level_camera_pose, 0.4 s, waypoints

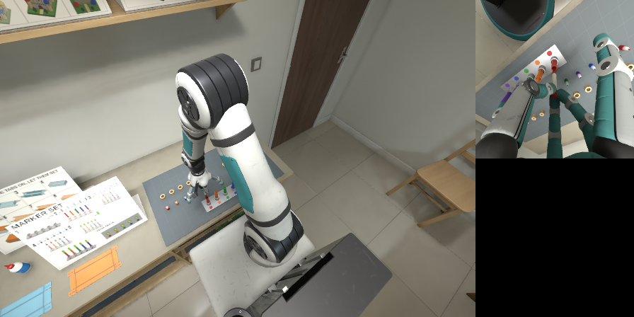R -168 788 413, 0 100 0, -55 0 84, 3, tips 0 -10 145, 89 -29 146, 6 7 145, -6 8 146, -88 -29 145. Base. Camera 1000, 0 80 60, 100 0 0
R458697353500600500445500584003t500500500i500500500m500500500r500500500l500500500 B500500500

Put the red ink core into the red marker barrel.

R458708354500600500445500584000t500514491i499500500m492491493r509487490
